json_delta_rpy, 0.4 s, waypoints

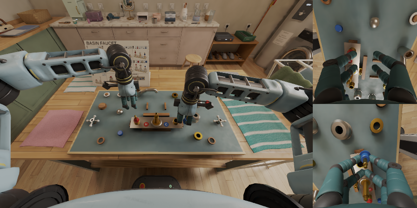R 380 -124 112, -1 -1 -100, -99 17 1, 13, tips 19 -14 130, 19 15 131, -19 5 128, -19 -6 127. L 451 117 146, 0 0 -100, 100 8 0, 36, tips 19 26 131, 19 -26 131, -19 -25 131, -19 25 131. Base. Head 0 51. Camera 130 0 534, 63 0 -78, 0 -100 0

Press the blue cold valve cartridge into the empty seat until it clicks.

{"right": {"position": {"x": 19.7, "y": 40.8, "z": -12.4}, "rotation": {"roll": 0.5, "pitch": -0.4, "yaw": 4.0}, "grip": 0.00, "thumb": {"thumb_x": 0.0, "thumb_y": 14.3, "thumb_z": -5.7}, "index": {"index_x": 0.0, "index_y": -21.9, "index_z": -9.9}, "middle": {"middle_x": 0.0, "middle_y": -11.5, "middle_z": -6.8}, "ring": {"ring_x": 0.0, "ring_y": 11.6, "ring_z": -6.6}}, "left": {"position": {"x": 90.3, "y": 67.3, "z": 1.1}, "rotation": {"roll": 0.3, "pitch": -0.1, "yaw": 0.9}, "grip": 0.34, "thumb": {"thumb_x": 0.0, "thumb_y": 0.6, "thumb_z": 0.2}, "index": {"index_x": 0.0, "index_y": -0.8, "index_z": 0.0}, "middle": {"middle_x": 0.0, "middle_y": -0.9, "middle_z": 0.2}, "ring": {"ring_x": 0.0, "ring_y": 1.0, "ring_z": 0.2}}, "base": {"forward": 0.2, "left": -0.2, "turn_left": 0.0}}
